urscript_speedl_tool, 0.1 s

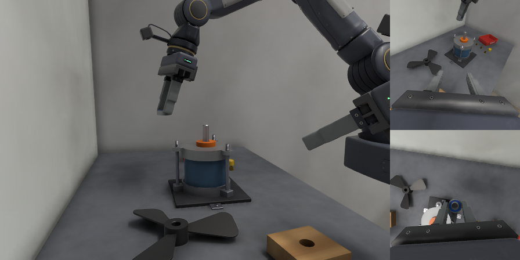R -68 50 655, -28 95 -13, -42 0 91, 32. L 187 78 420, -64 53 55, 65 0 76, 56. Base. Camera 235, 0 15 99, 100 1 0

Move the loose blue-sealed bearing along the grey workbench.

speedl(in_tool([-0.170, -0.140, -0.046, -0.08, 0.04, 0.13]), a=5) # right
rq_move(254) # right
speedl(in_tool([0.000, 0.000, 0.000, 0.00, 0.00, 0.00]), a=5) # left
rq_move(126) # left
set_base([0.000, 0.000, 0.00])
